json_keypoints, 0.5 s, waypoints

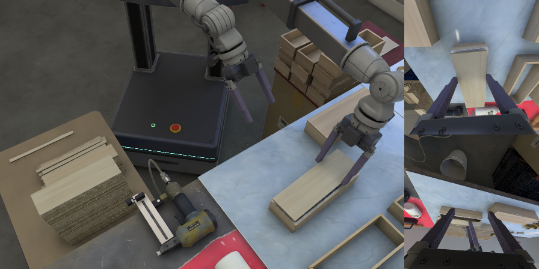R 544 367 365, 35 51 -78, -83 56 0, 80. L 673 555 327, 25 -23 -94, 68 73 0, 69. Camera 1214 327 1113, -60 -10 -80, -16 99 0
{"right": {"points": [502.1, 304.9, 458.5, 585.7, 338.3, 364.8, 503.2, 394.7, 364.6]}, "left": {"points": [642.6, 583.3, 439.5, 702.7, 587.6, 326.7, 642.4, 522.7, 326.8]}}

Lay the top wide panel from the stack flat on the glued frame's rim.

{"right": {"points": [501.5, 304.7, 442.1, 585.2, 338.2, 348.4, 502.7, 394.5, 348.2]}, "left": {"points": [643.1, 583.5, 423.5, 707.0, 592.5, 310.8, 639.2, 519.4, 310.6]}}
